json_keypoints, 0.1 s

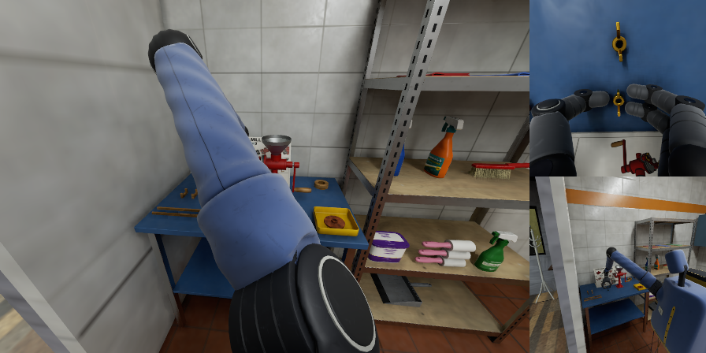R 459 -940 3, 0 1 -100, 99 10 0, 24, tips 0 -24 158, 15 22 160, -15 23 160. Base. Head -75 25. Camera 78 -97 551, 23 -87 -43, -97 -26 0
{"arm": {"points": [458.5, -940.6, 123.3, 436.6, -941.9, 3.3, 480.8, -937.3, 3.4], "thumb": [0.0, -24.3, 158.5], "index": [15.2, 22.5, 159.8], "middle": [-15.2, 22.8, 160.2]}, "base": [0.0, 0.0, 0.000], "head": [-1.307, 0.441]}

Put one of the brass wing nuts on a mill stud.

{"arm": {"points": [459.1, -940.7, 122.4, 440.2, -941.6, 2.3, 478.3, -937.7, 2.4], "thumb": [0.0, -19.3, 158.5], "index": [15.2, 17.5, 159.8], "middle": [-15.2, 17.8, 160.2]}, "head": [-1.306, 0.441]}
